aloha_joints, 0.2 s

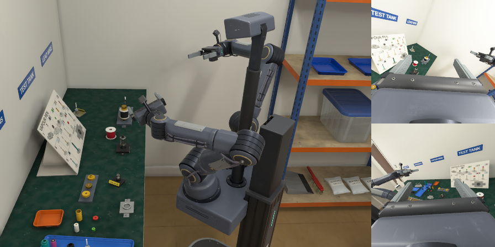R joints -53 -7 -81 92 60 98 96, 380 -270 528, 30 95 -7, 91 -31 -28, 110. L joints -3 -43 -16 134 59 42 111, 322 210 481, 82 -57 -7, -50 -77 39, 110. Torso joints 541. Base. Camera -527 1216 1159, 47 -73 -50, -82 -56 5
[-0.049, -0.746, -0.271, 2.331, 1.025, 0.727, 1.935, 1.00, -0.920, -0.114, -1.410, 1.601, 1.052, 1.705, 1.668, 1.00, 0.541, 0.000, 0.000, 0.000]

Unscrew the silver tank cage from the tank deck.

[-0.049, -0.746, -0.272, 2.330, 1.025, 0.729, 1.936, 1.00, -0.915, -0.116, -1.402, 1.602, 1.050, 1.702, 1.670, 1.00, 0.541, 0.036, -0.038, 0.058]
